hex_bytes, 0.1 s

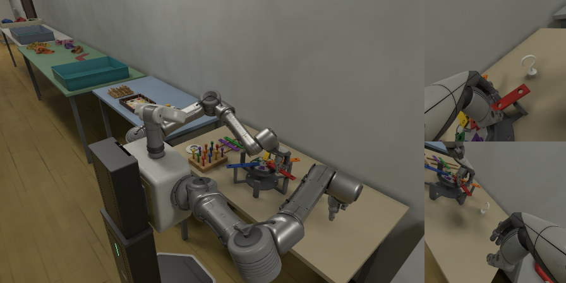R 413 734 719, 1 100 0, 51 -1 86, 28, tips 15 29 134, 26 73 135, 7 73 135, -11 43 71. L 317 822 1087, 0 100 0, -79 0 -62, 19, tips 16 -33 134, 26 -67 135, 7 -68 135, -11 -44 66. Base. Camera 952, 0 52 85, 100 1 0

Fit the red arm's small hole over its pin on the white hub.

800800800800800800BA6800800800800800800800800800800800800800800800800800800F7A8017C87EF7FF81A7EF80181A7F3800800800800800800
